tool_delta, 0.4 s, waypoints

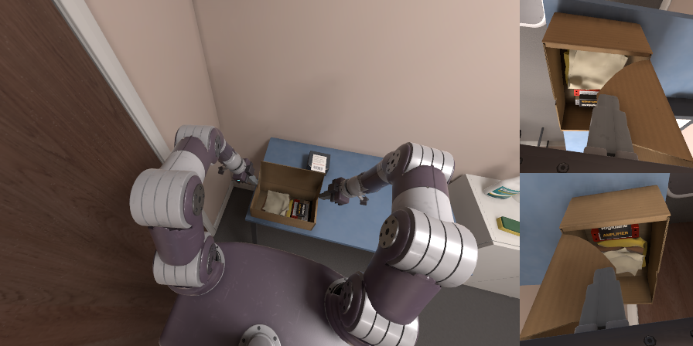R 272 758 398, -41 88 23, -25 13 -96, 0. L -26 756 472, 47 88 1, 24 -14 96, 0. Base. Camera 1764, 0 82 57, 100 0 0

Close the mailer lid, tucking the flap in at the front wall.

R502497495499503500515 L503504495501503500509 B500500500
